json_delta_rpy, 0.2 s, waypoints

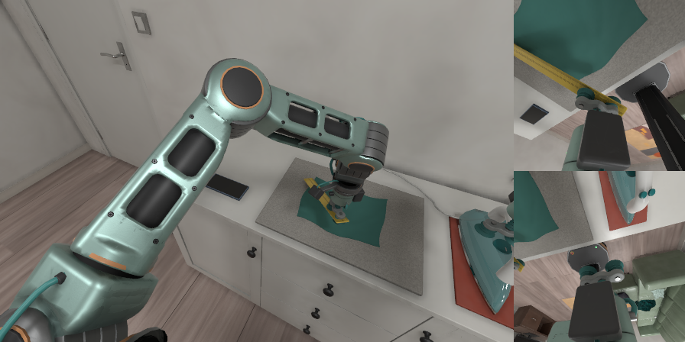R 556 -259 246, 0 0 -100, 0 -100 0, 40. L 570 31 120, 2 0 -100, -83 -56 -1, 40. Camera 123 39 648, 64 34 -69, 47 -88 0

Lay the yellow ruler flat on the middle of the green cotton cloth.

{"right": {"position": {"x": -0.2, "y": 0.1, "z": -0.4}}, "left": {"position": {"x": -7.6, "y": 18.8, "z": 8.0}, "rotation": {"roll": 0.0, "pitch": 0.7, "yaw": 0.1}}}
